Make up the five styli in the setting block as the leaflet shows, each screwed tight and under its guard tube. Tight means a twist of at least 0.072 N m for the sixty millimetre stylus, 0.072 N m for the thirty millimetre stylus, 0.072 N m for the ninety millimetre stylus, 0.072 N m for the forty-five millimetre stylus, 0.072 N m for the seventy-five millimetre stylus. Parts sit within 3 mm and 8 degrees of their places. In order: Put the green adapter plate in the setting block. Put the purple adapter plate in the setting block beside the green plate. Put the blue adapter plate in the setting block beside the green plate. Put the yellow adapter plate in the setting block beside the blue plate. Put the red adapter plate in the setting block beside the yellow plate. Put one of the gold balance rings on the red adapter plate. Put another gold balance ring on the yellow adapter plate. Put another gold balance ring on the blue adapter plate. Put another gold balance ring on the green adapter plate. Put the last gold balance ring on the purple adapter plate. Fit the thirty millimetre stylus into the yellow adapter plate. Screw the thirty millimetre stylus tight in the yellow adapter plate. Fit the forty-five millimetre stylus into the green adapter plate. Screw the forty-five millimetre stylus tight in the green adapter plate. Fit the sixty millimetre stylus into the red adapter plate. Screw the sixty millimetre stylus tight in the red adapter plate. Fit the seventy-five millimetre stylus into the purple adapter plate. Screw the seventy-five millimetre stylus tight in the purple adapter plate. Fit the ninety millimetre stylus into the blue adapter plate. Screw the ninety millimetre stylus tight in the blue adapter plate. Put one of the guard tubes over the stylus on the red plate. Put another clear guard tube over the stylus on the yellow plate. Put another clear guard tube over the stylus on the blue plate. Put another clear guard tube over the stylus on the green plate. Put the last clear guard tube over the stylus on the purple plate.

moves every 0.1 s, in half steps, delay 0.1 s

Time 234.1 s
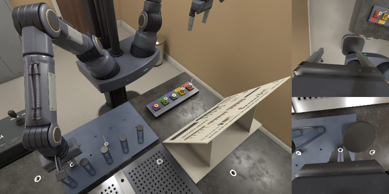C550 R429660305500600500418501442015e421556368 L562609465500600500426500432110e515540527

hold
R500496502
R500480502
R500460502498496500500
R503434505498484500500
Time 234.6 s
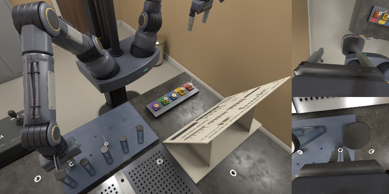C550 R428656305500600500419500441014e420554370 L562609465500600500426500432110e515540527

R508416510500470500500
R518408519500464502500
R530412528500464502500
R550430541502464500500
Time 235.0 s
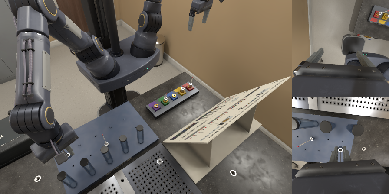C550 R433637308500600499436499423014e418547379 L562609465500600500426500432110e515540527

R563452555502464500500
R573476563500462500500
R574494566500464500500
R576504566500464498500
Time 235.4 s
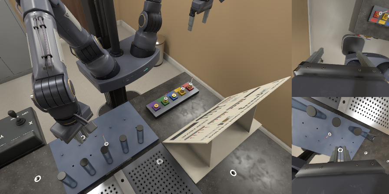C550 R448631321499600500460499408014e418543387 L562609465500600500426500432110e515540527

R576508566500464498500
R574508566500464500500
R574508566502464500500
R576508566500464500500
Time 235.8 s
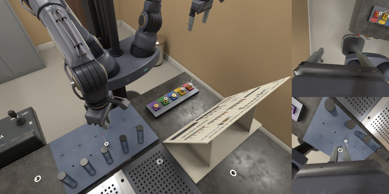C550 R465633335500600500487500401014e419541389 L562609465500600500426500432110e515540527

R577510564500464500500
R576510566500464498500
R574508566500464498500
R574508566500464500500
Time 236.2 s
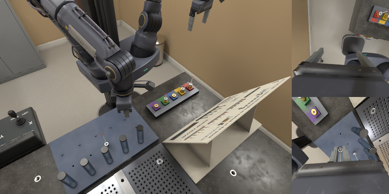C550 R482635349500600500515500401014e424541389 L562609465500600500426500432110e515540527

R574508566500464500500
R575512564500464500500
R573516563500464498500
R568522560500462498500
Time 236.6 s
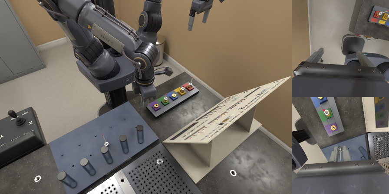C550 R499638363500600500542500409014e434543386 L562609465500600500426500432110e515540527

R556530549500464500500
R535534531500464500500
R517532516500466498500
R503518505500480498500
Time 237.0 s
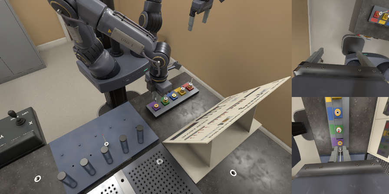C550 R508645370500600500564500423014e442546383 L562609465500600500426500432110e515540527

R498508501
hold
R498500501500500500500
hold
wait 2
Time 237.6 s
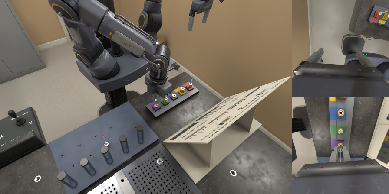C550 R508647370500600500567500426014e443546382 L562609465500600500426500432110e515540527

hold
R498498500
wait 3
R498516501
R496530501
R496530501
R498520501
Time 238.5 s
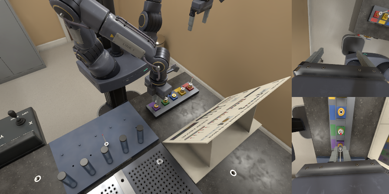C550 R508651370500600500567500426014e444548381 L562609465500600500426500432110e515540527

R498508501
hold
hold
R498502500500544500500
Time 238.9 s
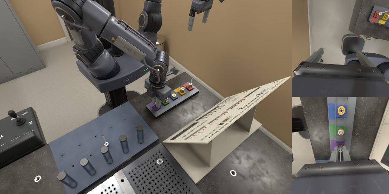C550 R508652370500600500567500426014e445548381 L562609465500600500426500432110e515540527

R498502500500588500500
R498502500500604500500
R498502500500606500500
R498502501500606500500
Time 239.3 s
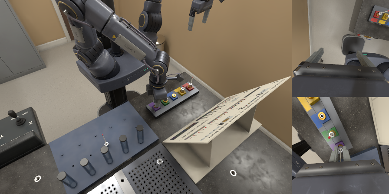C550 R508652370500600500502500400014e448546385 L562609465500600500426500432110e515540527

R498502501500604500500e513492515
R498502501500606500500
R498502500500604500500
R498502501500606500500
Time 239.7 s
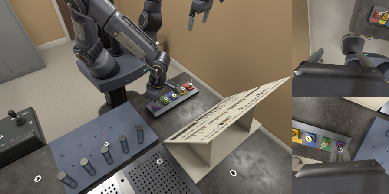C550 R508652370500600500431500427014e450544389 L562609465500600500426500432110e515539527

R498502501500606500500
R498502501500604500500
R498502501500606500500
R498502501500606500500
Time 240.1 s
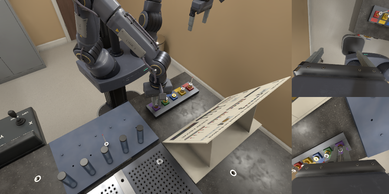C550 R508653370500600500400500498014e454543395 L562609465500600500426500432110e515539527

R498502501500604500500
R498502501500604500500
R498502501500606500500
R498502501500604500500
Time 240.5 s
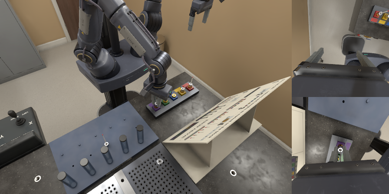C550 R508653370500600500427500569014e458542401 L562609465500600500426500432110e515539527

R498502501500606500500
R498502501500604500500
R498502501500600500510
R498502501500560500508
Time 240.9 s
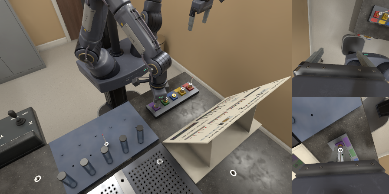C550 R508653370500600500497500600014e463542409 L562609465500600500426500432110e515539527

R498502501500520500500
hold
hold
hold
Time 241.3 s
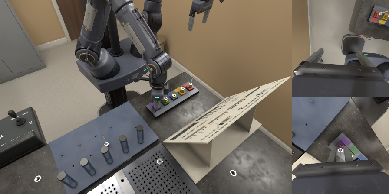C550 R508653370500600500506500600022e464542409 L562609465500600500426500432110e515539527

R498498500500492500500
R498498500500454500500
R498498500500414500500
R498498501500396500500
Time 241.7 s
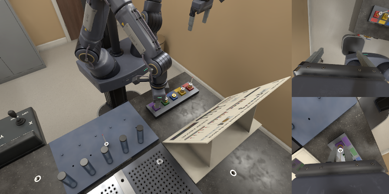C550 R508653370500600500472500596022e462542406 L562609465500600500426500432110e515539527

R498498501500392500500
R498498501500392500500
R498498500500390498500
R498500500500390500500
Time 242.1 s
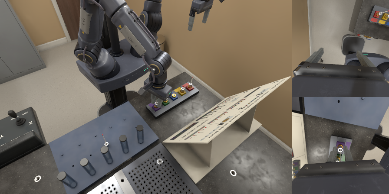C550 R508653370500600500411500545022e457542399 L562609465500600500426500432110e515539527

R498500500500390500500
R498498501500388500500
R498498501500392500500
R498498500500392500500
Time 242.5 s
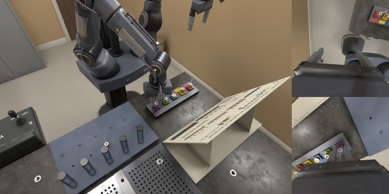C550 R508653371500600500407500464022e452543393 L562609465500600500426500432110e515539527

R500500500500390500500
R500500502500390500500
R498498501500390500500
R498498500500392500500
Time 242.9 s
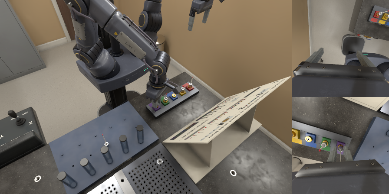C550 R508653370500600500464500407022e449545387 L562609465500600500426500432110e515539527

R498500500500390500500
R498500501500392500500
R498498501500390500500
R498498501500390500500
